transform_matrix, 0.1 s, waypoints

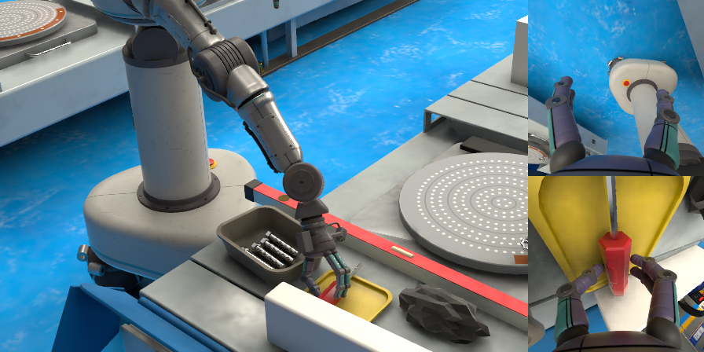R 282 -601 85, 15 -57 -81, 77 -45 46, 28, tips 0 -19 96, 8 20 97, -8 20 97. L 245 180 293, 0 0 -100, 0 -100 0, 83, tips 0 50 96, 8 -49 97, -8 -49 97. Camera 205 -1579 877, -1 86 -51, 100 -3 -6
right matrix: 0.626 0.766 0.147 0.282 0.689 -0.454 -0.565 -0.601 -0.366 0.455 -0.812 0.085; gripper: 0.028; thumb: 0.000 -0.019 0.096; index: 0.008 0.020 0.097; middle: -0.008 0.020 0.097
left matrix: 1.000 0.000 -0.001 0.245 0.000 -1.000 0.000 0.180 -0.001 0.000 -1.000 0.293; gripper: 0.083; thumb: 0.000 0.050 0.096; index: 0.008 -0.049 0.097; middle: -0.008 -0.049 0.097

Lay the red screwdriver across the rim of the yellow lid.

right matrix: 0.628 0.764 0.146 0.282 0.687 -0.456 -0.566 -0.597 -0.366 0.456 -0.812 0.091; thumb: 0.000 -0.020 0.096; index: 0.008 0.021 0.097
left matrix: 1.000 0.001 -0.001 0.245 0.001 -1.000 0.000 0.180 -0.001 0.000 -1.000 0.293
